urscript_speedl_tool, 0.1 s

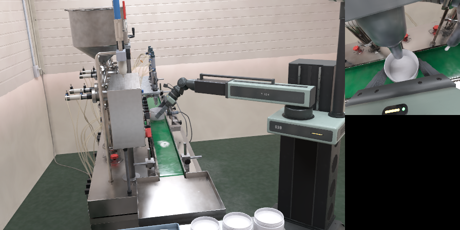R -135 680 2193, -70 71 -8, -12 0 99, 91. Camera 824, -2 30 95, 100 5 0

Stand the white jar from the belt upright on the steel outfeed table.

speedl(in_tool([0.024, 0.004, -0.020, 0.00, 0.00, 0.00]), a=5)
rq_move(53)
